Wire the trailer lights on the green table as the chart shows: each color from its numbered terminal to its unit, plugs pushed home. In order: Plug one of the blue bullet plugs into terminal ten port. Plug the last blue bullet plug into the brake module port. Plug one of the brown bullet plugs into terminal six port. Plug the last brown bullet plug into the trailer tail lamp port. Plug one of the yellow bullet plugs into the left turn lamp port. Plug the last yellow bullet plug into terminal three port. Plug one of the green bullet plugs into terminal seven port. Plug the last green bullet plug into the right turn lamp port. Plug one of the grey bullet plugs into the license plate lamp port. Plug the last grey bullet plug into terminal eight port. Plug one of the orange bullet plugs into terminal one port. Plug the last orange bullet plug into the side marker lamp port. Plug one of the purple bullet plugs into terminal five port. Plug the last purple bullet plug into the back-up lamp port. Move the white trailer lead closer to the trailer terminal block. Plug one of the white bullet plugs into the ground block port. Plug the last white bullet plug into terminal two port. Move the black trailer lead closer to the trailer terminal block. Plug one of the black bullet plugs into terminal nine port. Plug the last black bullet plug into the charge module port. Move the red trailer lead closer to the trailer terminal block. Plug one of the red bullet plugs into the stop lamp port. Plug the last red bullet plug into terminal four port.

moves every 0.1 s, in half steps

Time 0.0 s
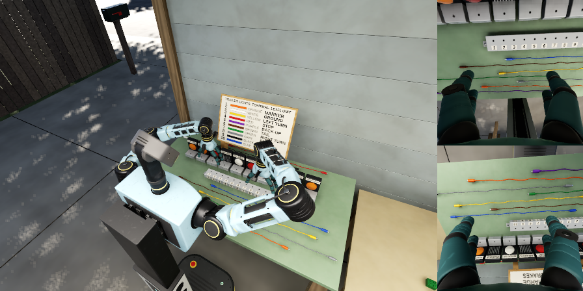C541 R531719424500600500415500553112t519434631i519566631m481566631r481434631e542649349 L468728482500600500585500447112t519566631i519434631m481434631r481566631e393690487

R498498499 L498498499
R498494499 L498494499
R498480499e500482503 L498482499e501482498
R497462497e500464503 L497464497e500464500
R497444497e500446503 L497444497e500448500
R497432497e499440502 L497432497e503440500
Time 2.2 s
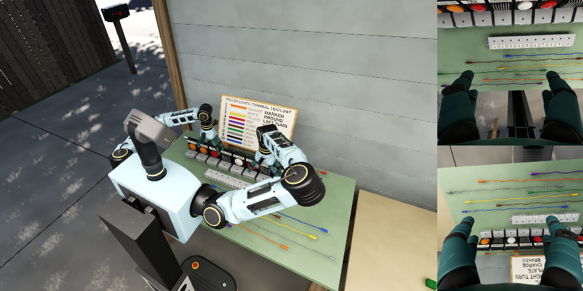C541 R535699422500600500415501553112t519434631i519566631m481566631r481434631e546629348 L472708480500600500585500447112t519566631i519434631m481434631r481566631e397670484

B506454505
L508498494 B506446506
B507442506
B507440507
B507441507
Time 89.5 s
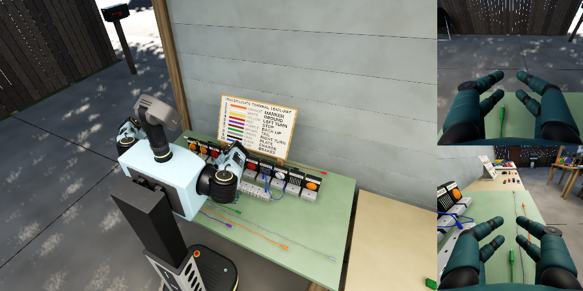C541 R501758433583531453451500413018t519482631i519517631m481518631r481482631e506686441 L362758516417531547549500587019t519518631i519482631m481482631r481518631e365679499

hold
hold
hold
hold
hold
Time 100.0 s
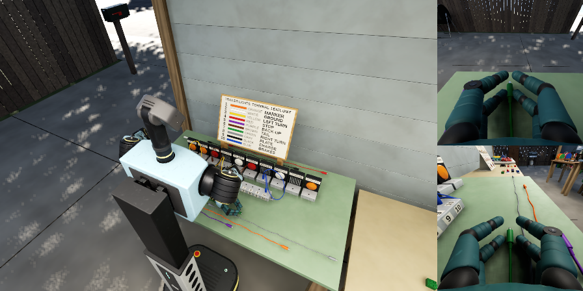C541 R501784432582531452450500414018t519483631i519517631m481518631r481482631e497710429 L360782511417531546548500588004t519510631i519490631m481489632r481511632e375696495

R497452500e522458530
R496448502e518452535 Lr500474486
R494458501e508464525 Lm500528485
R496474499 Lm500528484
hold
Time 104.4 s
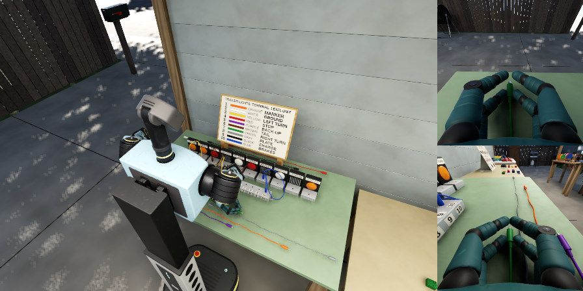C541 R501784432583531453450500413000t519492630i519507629m481512630r481487631e498709429 L360782511417531546548500588004t519510631i519490631m481489631r481511631e375696495

R501512498t500505498i500493497m500490496r500512495 Lr500466478
Rt500499500i500499499m500495498r500506498
Rt500494501i500507501m500501500r500499500 Lm500534477
Rt500492502i500509502m500503501r500498501
Rr500498500 Lm500535477r500465478
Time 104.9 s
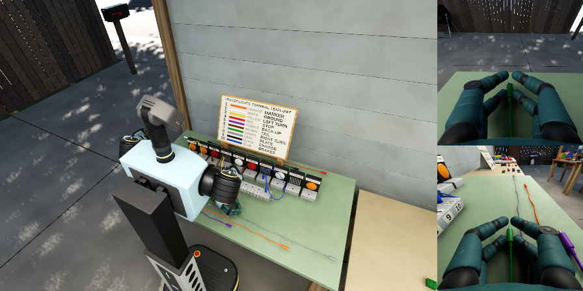C541 R502785432583531453451500413005t519489630i519510630m481513630r481486631e497710429 L360782511417531546548500588004t519510631i519490631m481489631r481511631e375696495

Rr500498500 Lr500465477
Rm500502501r500498500
Rm500503501
R501502496r500499501 Lm500535476
R501504496
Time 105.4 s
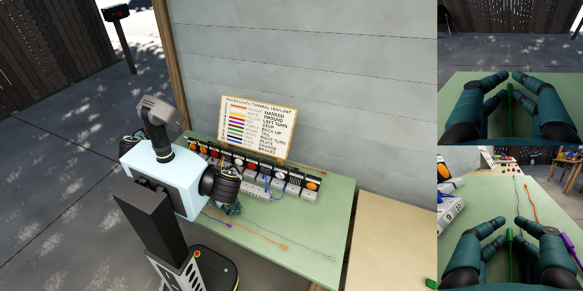C541 R502785432583531453451500413013t519485631i519514631m481514631r481485631e497710429 L360782511417531546548500588004t519510631i519490631m481489631r481511631e375696495

Rt500505500i500496501m500497501r500504501
Ri500496500r500505500 Lr500464476
Rt500501500i500499500m500499500r500502500
R503506497t500504498i500493497m500492497r500510496 Lm500536476
Rt500501500i500498500m500497499r500505499
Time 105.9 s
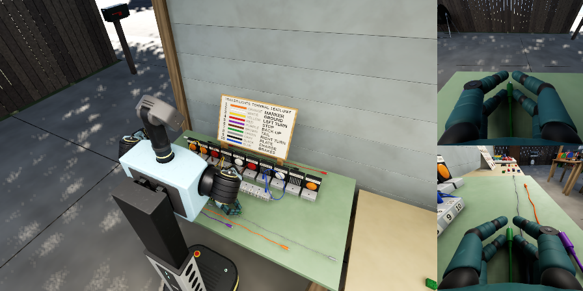C541 R501785432583531453451500413006t519489631i519511631m481513631r481486632e496710429 L360782511417531546548500588004t519510631i519490631m481489631r481511631e375696495

Rm500496500r500506499
Rt500499501i500501501
Rm500495500r500506499
R504502495m500494499r500507498
R504498495
R504492495m500494498r500508497
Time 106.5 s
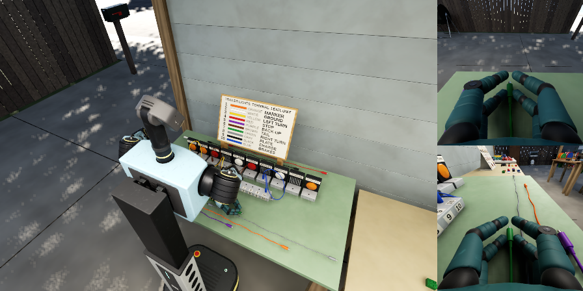C541 R501785432583531453451500413003t519490631i519510631m481512632r481487632e497710429 L360782511417531546548500587004t519510631i519490631m481489631r481511631e375696495

R503482497m500493498r500508497
R501478496m500493497r500508497
Rr500509497
R500492497m500492497
Rm500492497r500510496 Lr500464475
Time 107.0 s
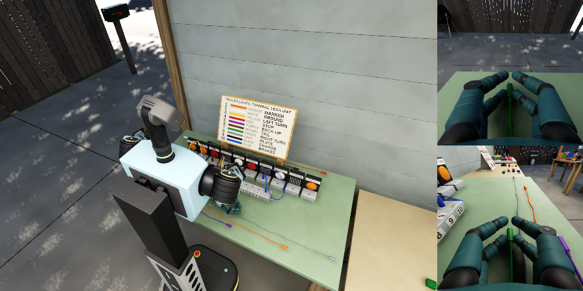C541 R501782432583532453451500413003t519490631i519510631m481512632r481488632e499708430 L360782511417531546548500587004t519510631i519490631m481489631r481511631e375696495

Rm500491496
Rr500510496
R499496494m500490496r500511496 L501496496
R495484483503500503500r500511495 L502486476501500498500
R498468468505502507500e544468515 L507474454499500494500
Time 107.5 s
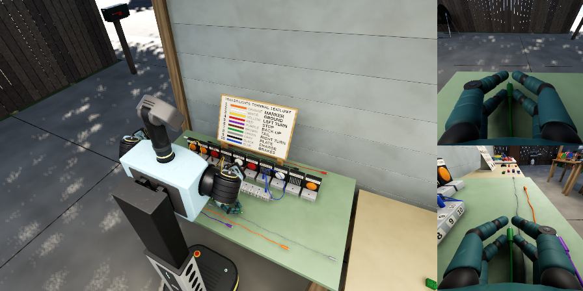C541 R501782432583532453451500413003t519490631i519510631m481512632r481488632e500708430 L360782511417531546548500587004t519510631i519490631m481489631r481511631e375696495

R531452453512504517500m500489496r500512495 L537462435497498487500
R570440446519506528500 L574456428495496481500
R602436444523508535500m500488495r500512495 L605454428493494474500
R615438444527510540500 L621456431493492471500
R618440447527510540500m500487495 L625458434491492470500
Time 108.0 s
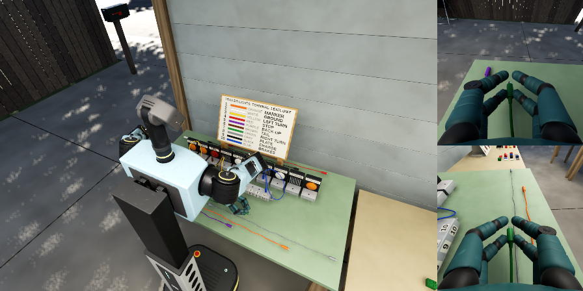C541 R514771422574552457448502414003t519490631i519510631m481512632r481488632e528691430 L374774497421544543546496589004t519510631i519490631m481489631r481511631e374692497

R615442447527510540500r500513494 L624460436491492470500
R611446449528508538500e649400342 L623460438491494470500e546498509
R606452449528508538500m500486494r500514494e629426293 L623462438491494470500e560492512
R600458453528508538500e599452258 L627462439491494467500e574484514
R597464457528508538500m500485494e557468242 L629462437491492467500e587472517
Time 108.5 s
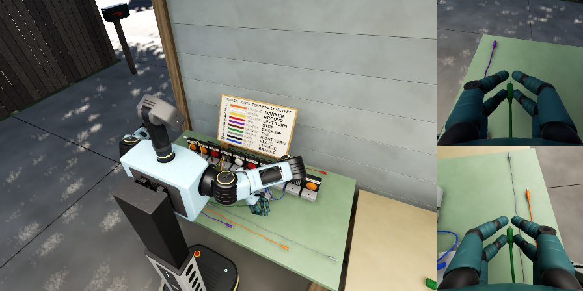C541 R536761412552579467442503418003t519490631i519510631m481512632r481488631e558671396 L400767485431563536541492591004t519510631i519490631m481489631r481511631e383691499

R593470462527508537500r500514494e514484248 L627464439489492466500e594462514
R587476465527508537500r500515494e477494268 L626466440489492466500e591464509
R583480467528508536500m500484493 L625470442489492463500e587460504
R582484469528506536500r500515493 L628472441489492460500e574470498
R578488471529506537500r500516493 L628476441487490456500e563482492
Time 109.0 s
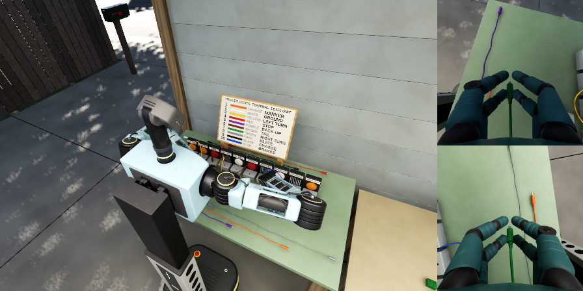C541 R554757406526595481437502422003t519490631i519510631m481512632r481488632e555669350 L426760472448580529534489593004t519510631i519490631m481489631r481511631e402684500

R574490472529506537500m500483493 L629478443485490455500
R571492476529508537500 L628482444487490453500
R570492480529508537500m500483492 L625484447485490452500
R571494486529512537500r500517492 L623488450486490450500
R573494492529516534500m500482492 L622492452486490450500
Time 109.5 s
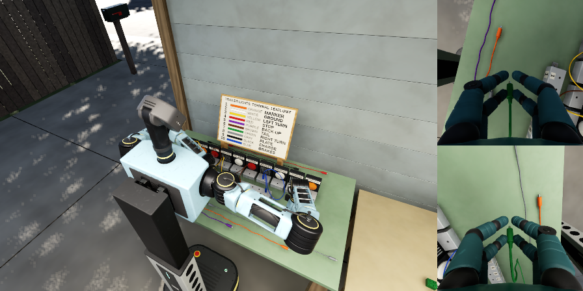C541 R569756401498600501433499426003t519490631i519510631m481512632r481488632e546669335 L453757461474595518524488596004t519510631i519490631m481489631r481511631e411684498

R575492507529522531500 L619494452486490450500
R573492521527528527500r500518492 L619494452486492450500e524528481
R569490538524534522500 L618494457486490450500
R564490552517540517500m500481491 L620492461488488449500
R555490565512544510500r500519491 L619492471489482450500
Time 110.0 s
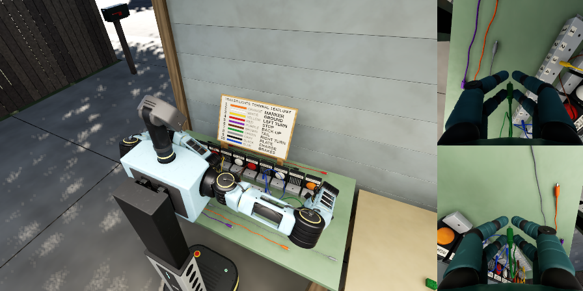C541 R584754407481596521419497441003t519490631i519510631m481512632r481488632e550669341 L478756451505600508513491599004t519510631i519490631m481489631r481511631e416689494

R549490573506548505500 L616492481489476453500
R541490580504550501500m500480491 L608490500492470460500
R538490583501550498500 L594490520494464467500
R536492586501550498500r500520490 L578488543498458477500
R536492586501548498500m500480490 L562488560499452486500
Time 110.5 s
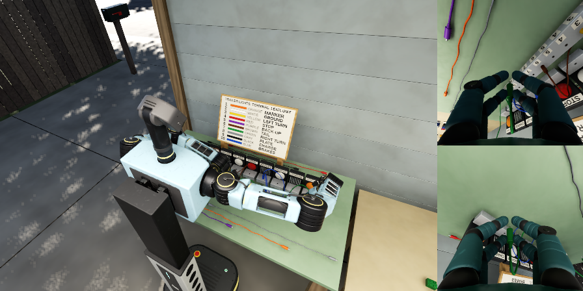C541 R594753423487595530404496472003t519490631i519510631m481511632r481488632e556668353 L500754452529596508490495599004t519510631i519490631m481489631r481511631e421693490

R536496589501548498500 L550490574501450493500
R536504589500548497500m500479490r500521490 L544496579501450496500
R535528587500544497500 L542522578500454497500
R531554579498538499500 L539550573501462498500
R523580560501526498500m500479489r500521489 L529580557501474498500
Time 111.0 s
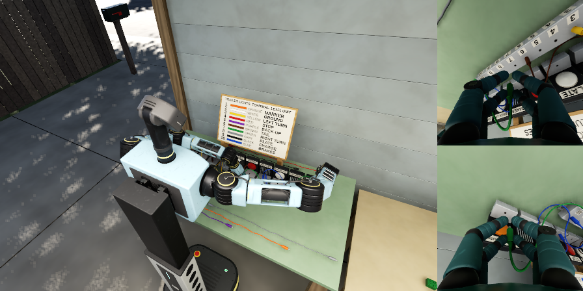C541 R602756441497595532400496503003t519490631i519510631m481511632r481488632e560669370 L511756468527595517459496591004t519510631i519490631m481489631r481511631e425694486

R514594537m500478489r500522489 L517596537e518528468
R505590517 L506590518
R499572504 L501574506
R496548499 L497550500
R494528498r500523488 L496530499
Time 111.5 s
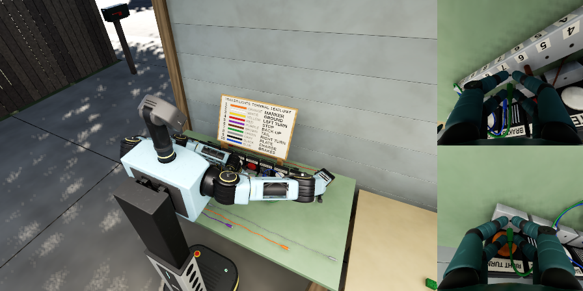C541 R605773446500595533401496509003t519490631i519510631m481511632r481488632e559678383 L513773473526595519453495588004t519510631i519490631m481489631r481511631e427699481

R494512498498500499500m500477488
hold
L498500499
R497498497r500524488
hold
Rm500476487r500524487
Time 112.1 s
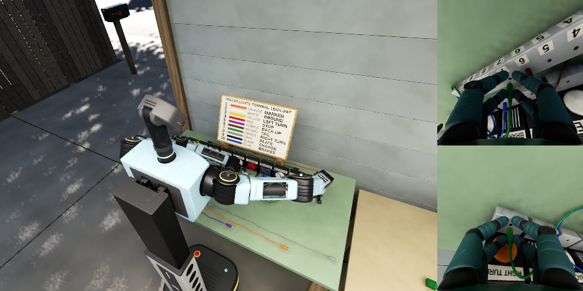C541 R605775446500595532401497509003t519490631i519510631m481511631r481488632e559679384 L513775472526595519453495588004t519510631i519490631m481489631r481511631e427700480

hold
Rr500525487
R493496499 L494500501
hold
Rm500475487 L494500501
Rr500526486
hold
Rm500475486
hold
R496498502m500474486
R496500502r500527485
